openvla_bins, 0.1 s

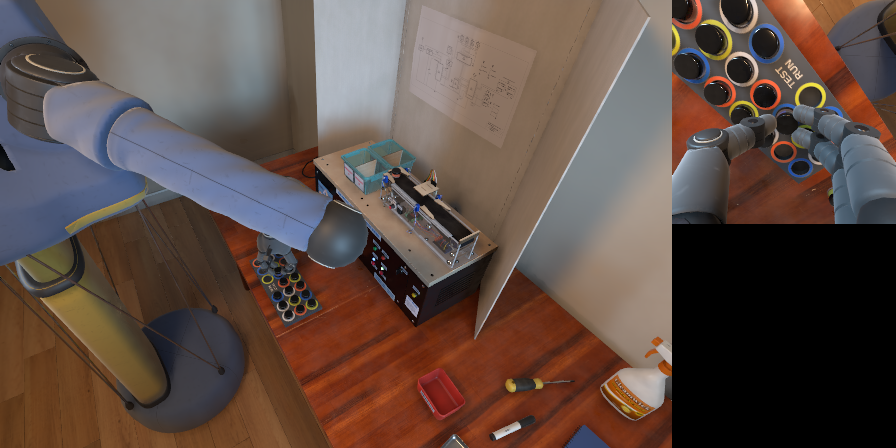R -198 154 1297, 0 71 71, -97 -17 17, 18, tips 0 -20 176, 15 20 177, -15 21 178. Base. Camera 1077, 1 -71 -71

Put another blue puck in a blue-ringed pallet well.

128 129 129 128 128 128 6 128 128 128 128 128 128 128 128 128 128 128 128
